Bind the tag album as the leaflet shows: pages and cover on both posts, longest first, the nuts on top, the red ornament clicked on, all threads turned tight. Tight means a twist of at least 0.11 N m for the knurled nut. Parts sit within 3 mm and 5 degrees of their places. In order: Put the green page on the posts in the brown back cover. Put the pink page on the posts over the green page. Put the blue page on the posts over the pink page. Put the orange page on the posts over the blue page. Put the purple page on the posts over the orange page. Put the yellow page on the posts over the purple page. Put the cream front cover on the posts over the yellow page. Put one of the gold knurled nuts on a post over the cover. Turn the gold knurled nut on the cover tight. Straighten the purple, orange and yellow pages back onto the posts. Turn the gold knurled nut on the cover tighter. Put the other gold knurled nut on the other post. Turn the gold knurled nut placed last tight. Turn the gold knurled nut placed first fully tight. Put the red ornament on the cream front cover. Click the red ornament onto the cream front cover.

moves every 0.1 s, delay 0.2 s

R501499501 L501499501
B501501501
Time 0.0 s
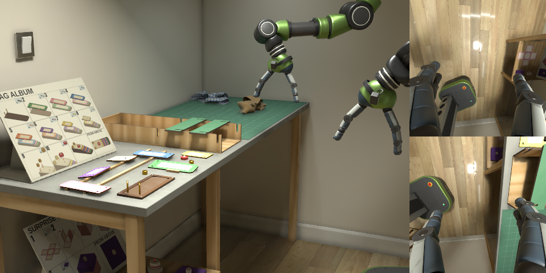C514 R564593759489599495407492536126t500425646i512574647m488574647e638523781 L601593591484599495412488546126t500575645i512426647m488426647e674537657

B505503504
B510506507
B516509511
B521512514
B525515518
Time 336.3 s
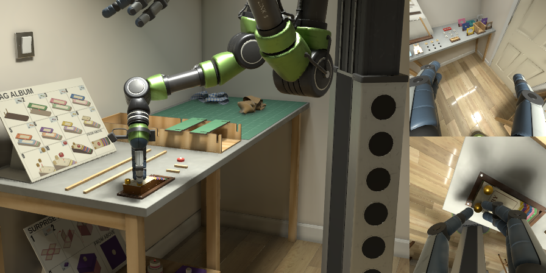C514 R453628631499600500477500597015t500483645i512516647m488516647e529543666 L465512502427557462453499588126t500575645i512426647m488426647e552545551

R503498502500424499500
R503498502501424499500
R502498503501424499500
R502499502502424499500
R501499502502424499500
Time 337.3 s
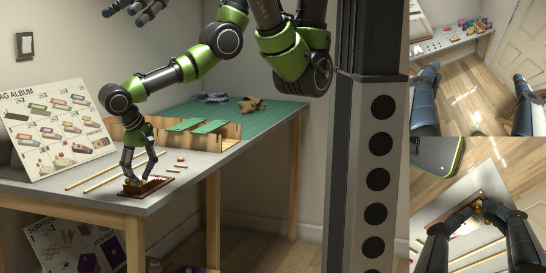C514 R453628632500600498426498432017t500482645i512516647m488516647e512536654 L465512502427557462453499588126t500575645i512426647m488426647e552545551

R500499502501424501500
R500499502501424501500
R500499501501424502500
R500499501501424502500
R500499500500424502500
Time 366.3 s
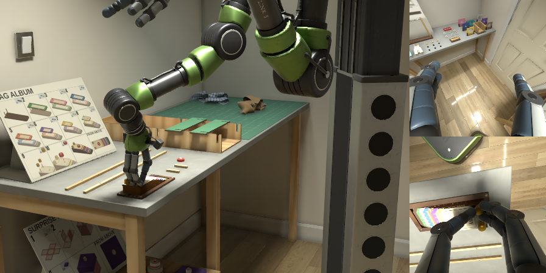C514 R453631632501600500453500412003t500489645i512511646m488508645e513536652 L465512502427557462453499588126t500575645i512426647m488426647e552545551

hold
hold
hold
Rt500515493i500489496m500488495
R500499500t500506497i500495498m500495498
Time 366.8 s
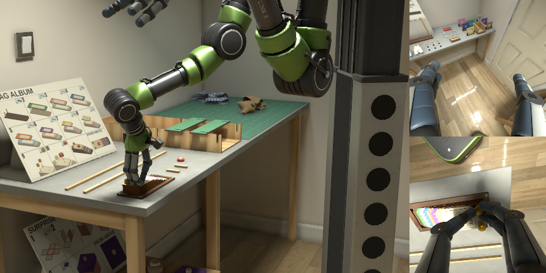C514 R453631632500600500453500412003t500489645i512511646m488508645e513536652 L465512502427556462453499588126t500575645i512426647m488426647e552545551

Rt500499500i500501500m500501500
Rt500498500i500502500m500502500
R501499501t500498500i500503500m500503500
R501499501t500497500i500503500m500504500
hold
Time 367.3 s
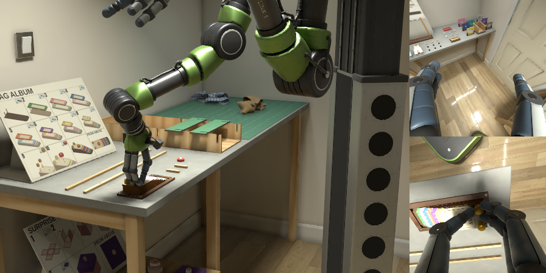C514 R453631632500600500453500412008t500486645i512513646m488509646e513536652 L465512502427557462453499588126t500575645i512426647m488426647e552545551

Ri500502500m500503500
Ri500501500m500502500
R501498501m500503500
R501496501t500499500m500503501
R501493501
R502489500i500501501m500502501
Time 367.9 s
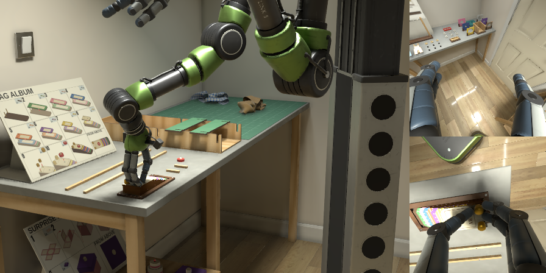C514 R453631632500600500453500412014t500483645i512516646m488514646e513536652 L465512502427556462453499588126t500575645i512426647m488426647e552545551

R500488501500501500500
R497489503500503501500t500499500
R491492506500506500500
R485494508500508500500
R481497509500509500500
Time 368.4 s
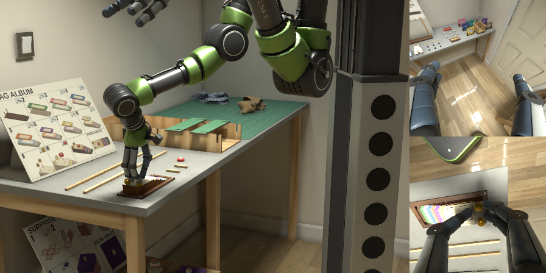C514 R452627632500600500452500412017t500482645i512517647m488516647e515537653 L465512502427556462453499588126t500575645i512426647m488426647e552545551

R480500510500510500500
R484503509500508500500
R489505507500506500500
R494507504
R498509502
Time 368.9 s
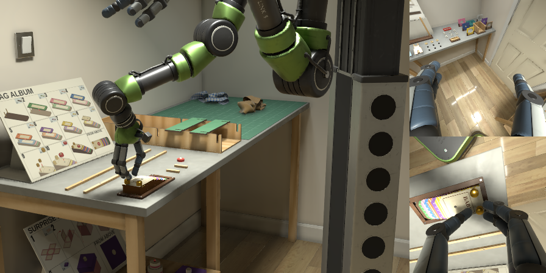C514 R446627635500600500442500419018t500482645i512517647m488516647e507533652 L465512502427557462453499588126t500575645i512426647m488426647e552545551

R500508501
R501507501
hold
R501502501
hold
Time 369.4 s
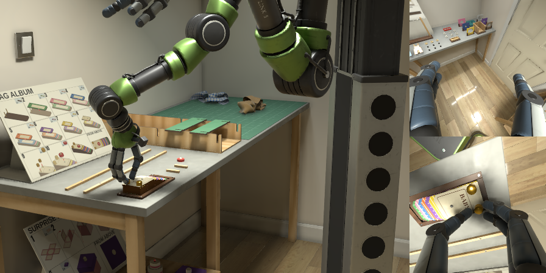C514 R444630636500600500440500420018t500482645i512517647m488516647e502529651 L465512502427556462453499588126t500575645i512426647m488426647e552545551

R501500501
hold
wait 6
Rt500501500i500497499m500498500
R501500502t500504500i500494499m500495500
Ri500494500
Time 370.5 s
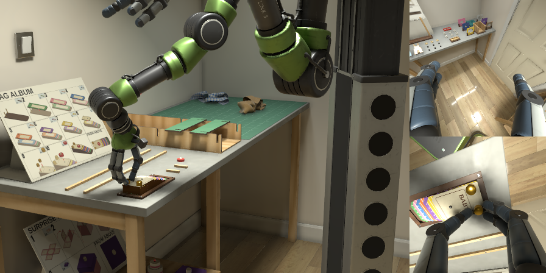C514 R444631636500600500440500420018t500482645i512517647m488516647e501529650 L465512502427557462453499588126t500575645i512426647m488426647e552545551

Rt500504500m500495500
Rt500504500i500501500m500495500
Rt500499500m500495500
Rt500501500i500498500m500499500
Rt500503499i500494499m500498499
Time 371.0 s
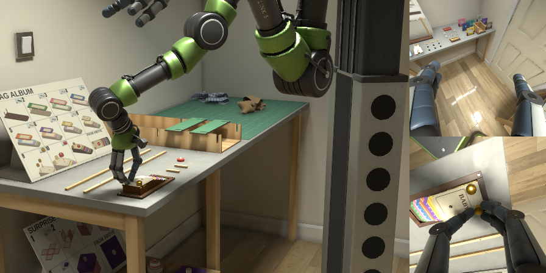C514 R444631636500600500440500420009t500486646i512513647m488511647e501529650 L465512502427556462453499588126t500575645i512426647m488426647e552545551

Rt500506498m500497498
hold
Rt500507498i500494498m500495498
R501500502500501500500t500512495i500490496m500492497
R501500501500502500500t500517492i500485494m500487495
R501501501500505500500t500517491m500487494
R501501501500510500500t500517491i500484493m500487494
R501501501500517500500t500517492
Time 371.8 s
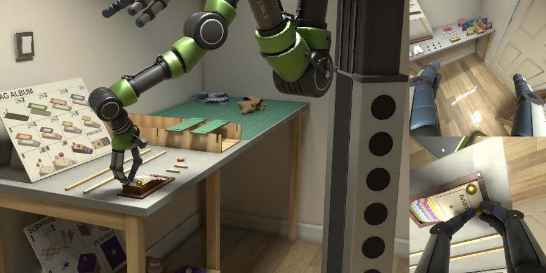C514 R444631636500600500439500421005t500488645i512511647m488508646e500529650 L465512502427556462453499588126t500575645i512426647m488426647e552545551

R501501501500524500500i500485494
R502500501500532500500i500486494
R502500501500538500500
R502500501500542500500
R502500501500543500500
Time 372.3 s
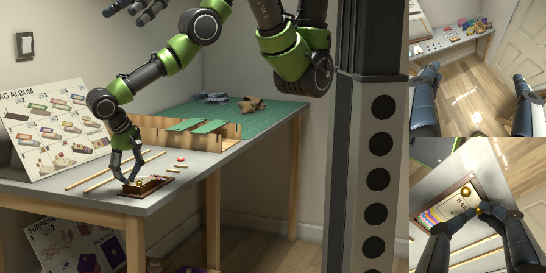C514 R444631636500600500419500441003t500488644i512510646m488507645e496526650 L465512502427556462453499588126t500575645i512426647m488426647e552545551

R501500501500537500500
R501500501500528500500
R501500502499518500500
Ri500489495m500486494
hold
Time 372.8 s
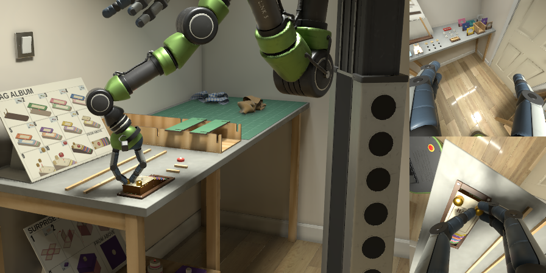C514 R444631636500600500401500486004t500488644i512508645m488509646e494525654 L465512502427557462453499588126t500575645i512426647m488426647e552545551

R502501502
hold
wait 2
R502500502500502500500
R502500502500505500500i500490496m500484493
R502500502500508499500
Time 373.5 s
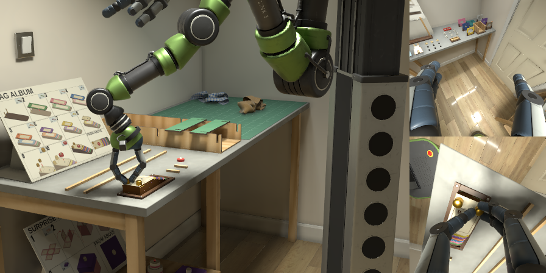C514 R444631636500600499400500491004t500488644i512508645m488510646e495526655 L465512502427556462453499588126t500575645i512426647m488426647e552545551

R502500502500514499500
R502500502500519500500
R502500502500525500500
R502500502500530500500
R502500502500534499500i500493497m500482492
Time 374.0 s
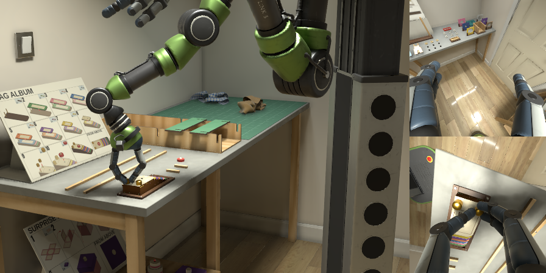C514 R444631635500600499400500504003t500488644i512507645m488511646e496527656 L465512502427557462453499588126t500575645i512426647m488426647e552545551

R502500501500534499500
R503500502500529499500
R503500502499522500500i500497498m500482492
R503500502499514500500i500500499m500478490
Ri500502501
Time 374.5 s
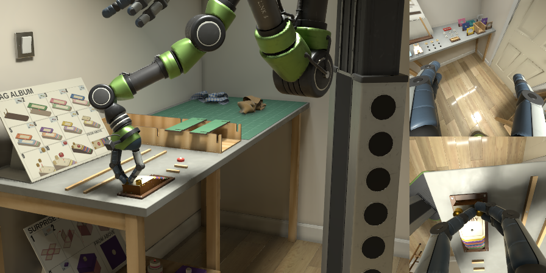C514 R444631635500600500410500544001t500489644i512502644m488513647e501531660 L465512502427557462453499588126t500575645i512426647m488426647e552545551

hold
Ri500504503m500477489
R502501503
hold
Rt500511495i500504502m500482492
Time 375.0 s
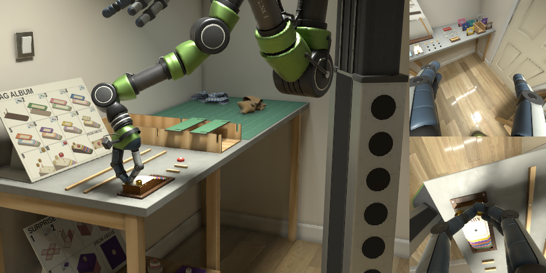C514 R444631635500600499416500554000t500490644i512501642m488513647e503533661 L465512502427556462453499588126t500575645i512426647m488426647e552545551

R502500503t500504499i500501501m500494498
R502498503t500499500i500501500m500501500
R502496503t500498500i500503500m500502500
R502494503t500497499i500504500m500503499
R502492502t500497500i500506501m500503500
R502491502500499500500t500497500m500503500
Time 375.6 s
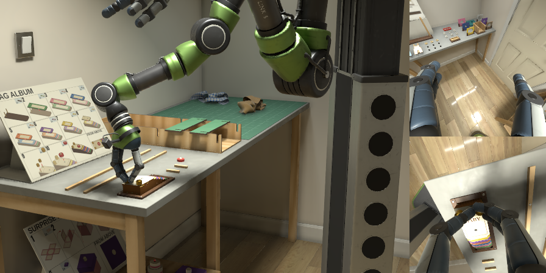C514 R444630635500600499416500554003t500487644i512500642m488515648e504533661 L465512502427557462453499588126t500575645i512426647m488426647e552545551

R502491501500492500500t500499500i500506502
R501493501500481500500t500501500i500506501
R501495501501464500500t500501500
R500497501500449500500t500500501i500507501
R501498501500437500500t500498501i500506502m500499499
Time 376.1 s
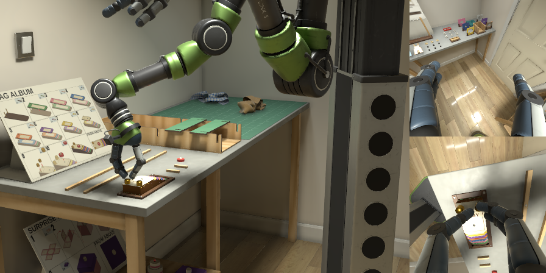C514 R444628635500600499410500544010t500485644i512507643m488518647e505533661 L465512502427556462453499588126t500575645i512426647m488426647e552545551

R501499501500430500500t500497501i500506503
R502501501501428500500i500505502
R502502501501430500500
R502504502501440500500i500502501
R502505502501452500500t500499500
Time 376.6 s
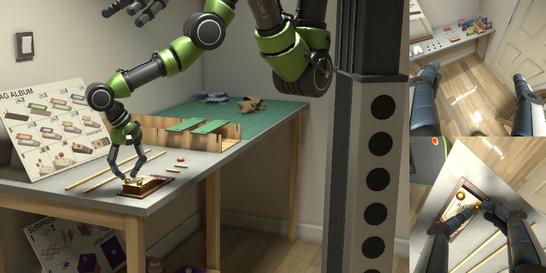C514 R444628636499600499409499459016t500483645i512515646m488517646e500529655 L464512502427557462453499588126t500575645i512426647m488426647e552545551

R501506502501469500500
R501507501i500501500
hold
hold
hold
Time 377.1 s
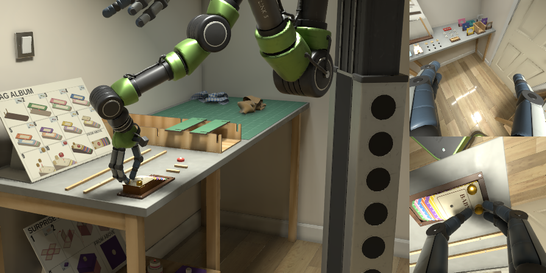C514 R444630636500600499442500419018t500482645i512517647m488517646e503530651 L465512502427556462453499588126t500575645i512426647m488426647e552545551

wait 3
R501500501
hold
hold
Rt500503500i500497500m500497500
R500499502t500504500i500495500m500495500
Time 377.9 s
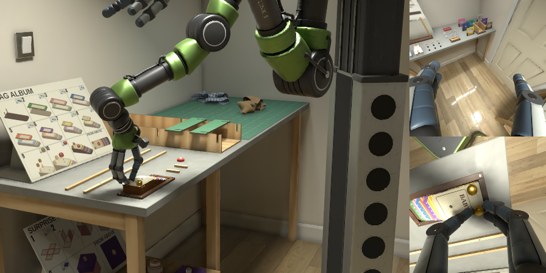C514 R444631636500600500442500418018t500482645i512517646m488517646e502530651 L465512502427557462453499588126t500575645i512426647m488426647e552545551

Rt500504500
Rt500504500i500495500m500495500
Rt500504500i500499500m500495500
Rt500499500m500495500
Rt500501500i500498500m500499500
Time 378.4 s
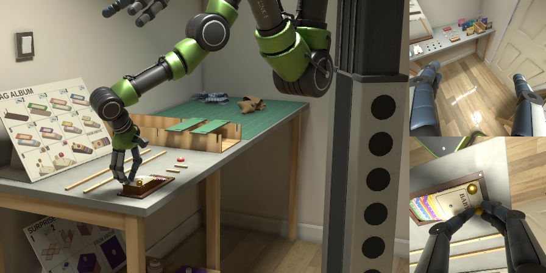C514 R444631636500600500442500418010t500486645i512513647m488512647e502530651 L465512502427556462453499588126t500575645i512426647m488426647e552545551

Rt500504498i500495498m500498498
R501500501t500505498
Rt500505498m500498499
Ri500496499
hold
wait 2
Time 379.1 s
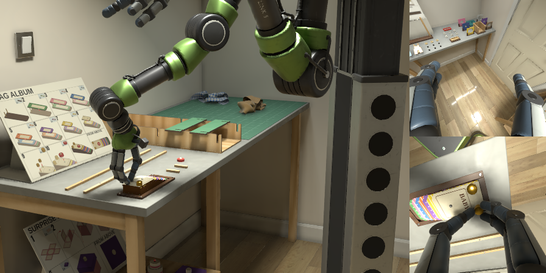C514 R444631636500600500442500418008t500487645i512513647m488510646e502529651 L465512502427557462453499588126t500575645i512426647m488426647e552545551

hold
hold
hold
hold
hold
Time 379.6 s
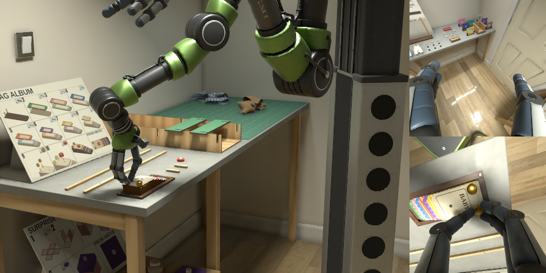C514 R444631636500600499442500418008t500487645i512512647m488510646e502529651 L465512502427557462453499588126t500575645i512426647m488426647e552545551

hold
hold
hold
hold
hold
hold
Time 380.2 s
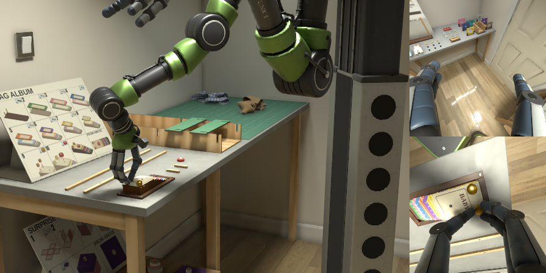C514 R444631636500600499442500418008t500487645i512512647m488510646e502529651 L465512502427557462453499588126t500575645i512426647m488426647e552545551

hold
hold
hold
hold
hold
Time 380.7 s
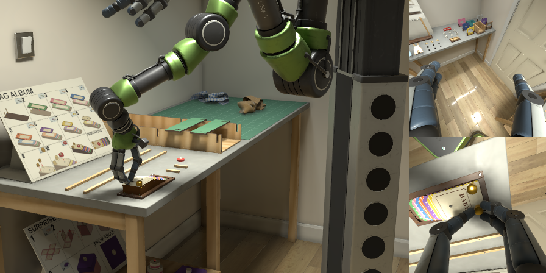C514 R444631636500600499442500418008t500487645i512512647m488510646e502529651 L465512502427557462453499588126t500575645i512426647m488426647e552545551

hold
hold
hold
hold
hold
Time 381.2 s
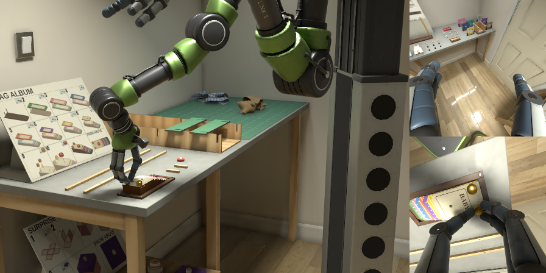C514 R444631636500600499442500418008t500487645i512512647m488510646e502529651 L465512502427557462453499588126t500575645i512426647m488426647e552545551

hold
hold
hold
hold
hold
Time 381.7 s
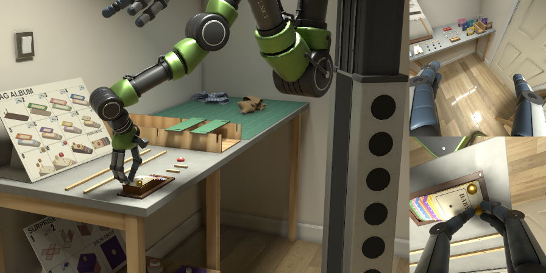C514 R444631636500600499442500418008t500487645i512512647m488510646e502529651 L465512502427557462453499588126t500575645i512426647m488426647e552545551

hold
hold
hold
hold
hold
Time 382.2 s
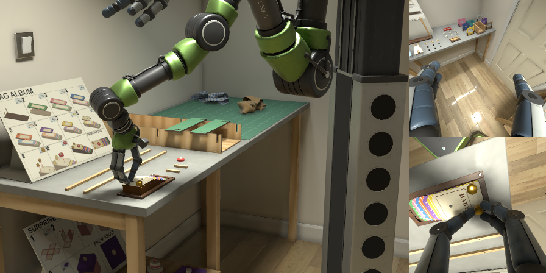C514 R444631636500600499442500418008t500487645i512512647m488510646e502529651 L465512502427556462453499588126t500575645i512426647m488426647e552545551

hold
hold
hold
hold
hold
hold
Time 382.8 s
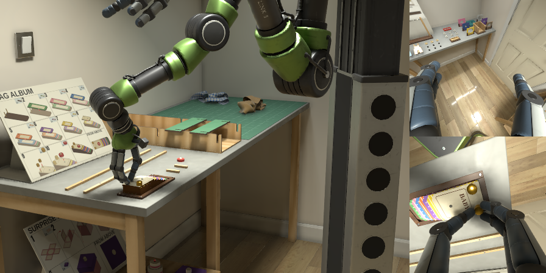C514 R444631636500600499442500418008t500487645i512512647m488510646e502529651 L465512502427557462453499588126t500575645i512426647m488426647e552545551

hold
hold
hold
Rt500505499i500495498m500497499
R501500502500501500500t500509497i500492497m500494498
R501501502500504500500t500513494i500488495m500491496
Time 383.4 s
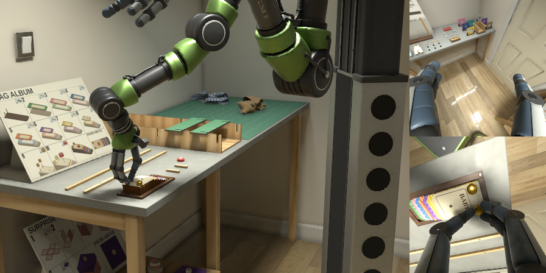C514 R444631636500600499442500418008t500487645i512512647m488510646e502529651 L465512502427557462453499588126t500575645i512426647m488426647e552545551

R501501502500507500500t500514494m500490496
R501501501500513500500t500515493i500486494m500489495
R501501501500518500500t500516492i500485493m500488495
R501501501500524500500t500517492i500484493
R501500502500528500500
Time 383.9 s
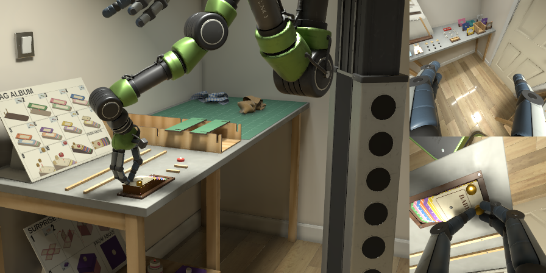C514 R444631636500600500437500422005t500488645i512512646m488508646e500529651 L465512502427556462453499588126t500575645i512426647m488426647e552545551

R501500502500531500500i500485494m500490496
R501500501500532500500
R501500501500528500500m500493497
R502500501500521500500
R501500502500513500500
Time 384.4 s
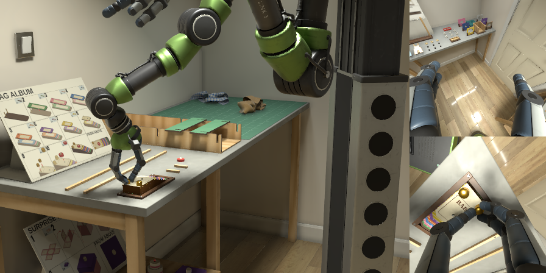C514 R444631636500600500413500450003t500489644i512512646m488505645e495525652 L465512502427556462453499588126t500575645i512426647m488426647e552545551

hold
hold
hold
R501500502500501500500
hold
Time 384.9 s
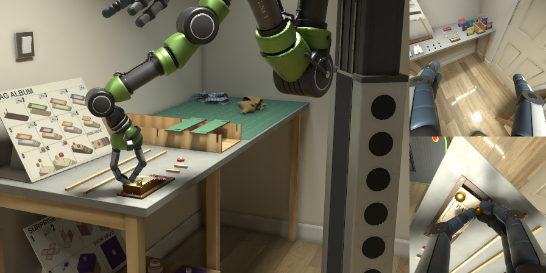C514 R444631636500600500406500467003t500489644i512512646m488505645e495525653 L465512502427556462453499588126t500575645i512426647m488426647e552545551

R501500502500501500500
R501500501500505500500
R501500501500510500500
R501500501500518500500
R502499501500526500500m500494497
R502499501500531500500
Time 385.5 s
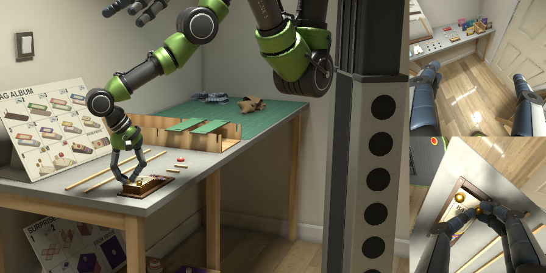C514 R444631636500600499404500473003t500489644i512512646m488505645e494525653 L465512502427556462453499588126t500575645i512426647m488426647e552545551

R502500501500534500500
R502500501500535500500
R502500501500535500500
R502500501499529500500
R502500501499522499500
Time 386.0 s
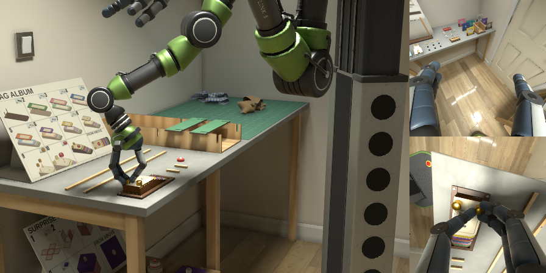C514 R444631636500600500401500515003t500489644i512512646m488506645e497528657 L465512502427557462453499588126t500575645i512426647m488426647e552545551

R501500501500514499500
hold
hold
hold
hold
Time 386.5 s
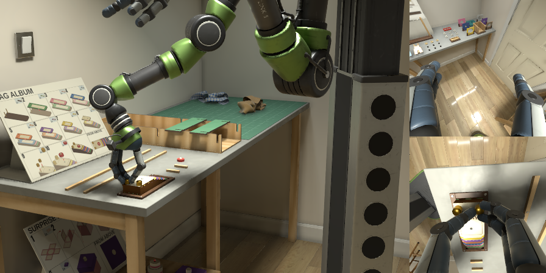C514 R445631636500600500408500538003t500489644i512512646m488506645e500530660 L465512502427556462453499588126t500575645i512426647m488426647e552545551

R502499502t500513494i500488495m500496498
R502498502t500504498i500496498m500499499
Rt500499500i500501500m500501500
R501496501t500498500i500502500m500502500
R501490501t500497500i500503500m500503500
R502484503500502501500t500496500i500503500m500504500
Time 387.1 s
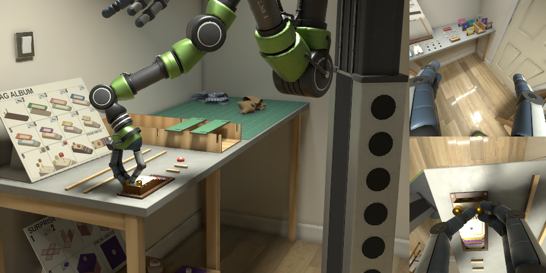C514 R445631636500600500408500539005t500488644i512513646m488507645e501531660 L465512502427557462453499588126t500575645i512426647m488426647e552545551

R506481513500508501500t500487501i500511500m500517501
R511481526500516500500t500489501i500510500m500515501
R518485543499526500500i500507500
R524489557499534500500m500506501
R528494566500540500500
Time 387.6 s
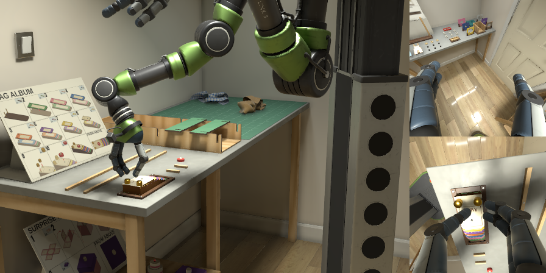C514 R446626639500600500411500546027t500477645i512522647m488519646e508535663 L465512502427557462453499588126t500575645i512426647m488426647e552545551

R529497570500543500500
R529500571500544499500
R530502571500544499500
R529503570500544500500
R530504570501544500500
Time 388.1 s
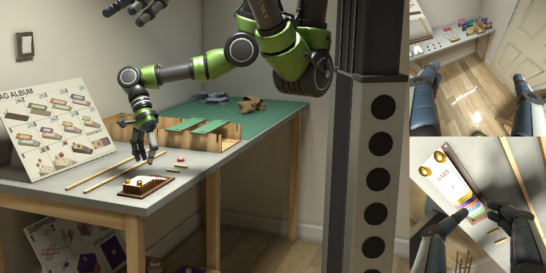C514 R455623664500600499446501584033t500474646i512525647m488525647e529543673 L465512502427556462453499588126t500575645i512426647m488426647e552545551

R529505570501544500500
R529507570501544500500
R529509570501543500500
R529511569501542499500
R526511563501538500500
